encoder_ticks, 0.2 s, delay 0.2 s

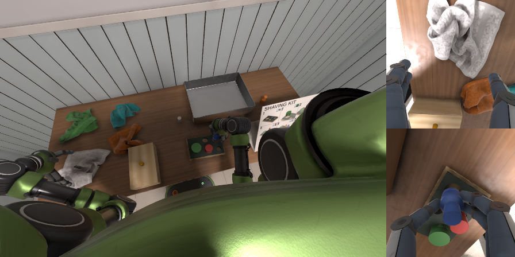R joints 15 -26 138 27 -81 139, 337 -236 81, 1 0 -100, -87 -49 -1, 29, tips 0 -23 145, 12 23 146, -12 23 146. L joints 51 4 126 33 -103 139, 368 489 164, 0 0 -100, 100 -8 0, 126, tips 0 75 145, 12 -74 147, -12 -74 147. Torso joints 676. Base. Camera 90 -18 810, 41 -13 -90, -31 -95 0
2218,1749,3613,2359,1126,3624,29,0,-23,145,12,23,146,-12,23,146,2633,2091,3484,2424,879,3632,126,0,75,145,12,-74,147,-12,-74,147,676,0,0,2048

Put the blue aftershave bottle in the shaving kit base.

2195,1729,3612,2297,1191,3720,14,0,-11,141,12,12,143,-12,12,143,2633,2091,3484,2424,879,3632,126,0,75,145,12,-74,147,-12,-74,147,676,0,0,2048
